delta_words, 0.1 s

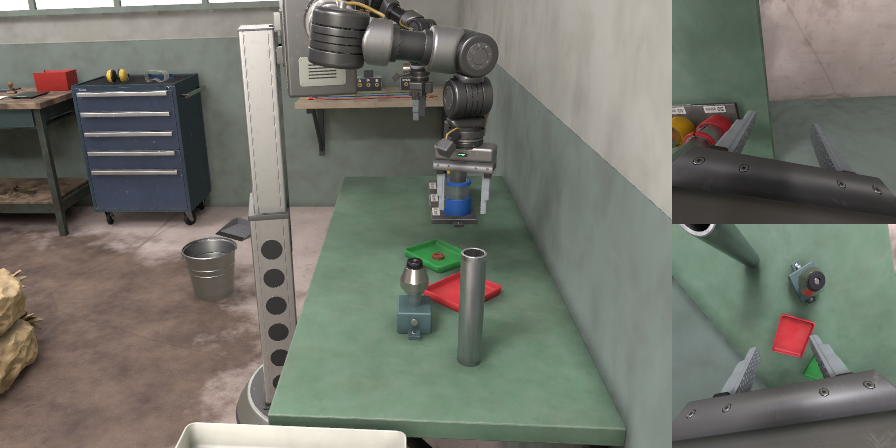R 231 405 1125, 0 100 1, -93 0 38, 69. L 278 435 2168, 0 100 0, 37 0 93, 75. Base. Camera 646, -1 36 93, 100 4 0

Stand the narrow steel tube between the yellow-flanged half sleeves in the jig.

R left 4 up 12 near 69 cw 12 L down 1 B500500500
